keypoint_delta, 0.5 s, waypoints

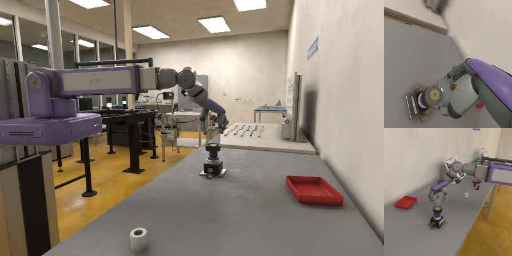R 84 137 866, 0 100 0, 95 0 32, 51, tips 15 13 122, 24 79 123, 6 79 123, -8 29 64, -17 31 56. Base. Camera 312, 0 14 99, 100 1 0

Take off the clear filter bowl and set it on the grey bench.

R526458513512501518488501482t503531492i498482498m500484496r499500498l501500501
